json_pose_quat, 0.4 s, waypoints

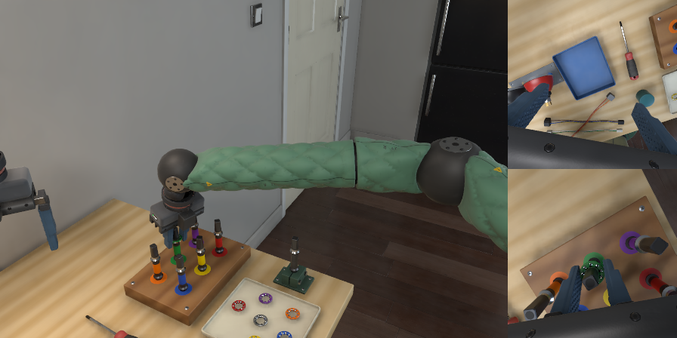R 954 171 895, 24 9 -97, 34 -94 0, 29. L 751 447 1108, 0 0 -100, 0 -100 0, 110. Camera 151 299 1518, 81 -33 -49, -39 -92 -2
{"right": {"position": [0.954, 0.171, 0.895], "rotation": [0.022, -0.976, -0.172, -0.129], "gripper": 0.029}, "left": {"position": [0.751, 0.447, 1.108], "rotation": [0.000, 1.000, 0.001, -0.001], "gripper": 0.110}}

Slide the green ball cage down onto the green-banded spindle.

{"right": {"position": [0.953, 0.170, 0.893], "rotation": [0.023, -0.976, -0.172, -0.128], "gripper": 0.046}}
